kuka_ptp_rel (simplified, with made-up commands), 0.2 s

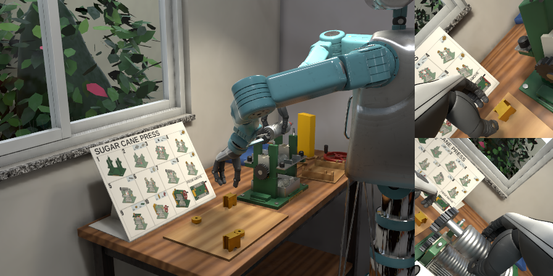R joints 98 11 -107 111 52 -83 108, 429 13 243, 0 0 -100, 100 1 0, 43, tips 15 14 125, 22 72 125, 4 72 126. L joints 79 49 -111 104 34 -47 76, 482 226 102, -6 0 -100, -99 13 6, 39, tips 15 -20 124, 21 -74 126, 4 -74 125. Torso joints 405. Base. Camera -343 1433 647, 58 -77 -26, -80 -60 -2

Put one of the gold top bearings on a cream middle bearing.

R: PTP_REL {A1 -4.19, A2 -1.11, A3 -3.25, A4 -2.32, A5 -4.90, A6 1.84, A7 1.68}
R: GRIP(27.8)
L: PTP_REL {A1 -1.37, A2 -1.41, A3 -0.92, A4 -3.44, A5 -2.02, A6 0.35, A7 4.15}
L: GRIP(38.6)
SET_torso({t1 2.9})
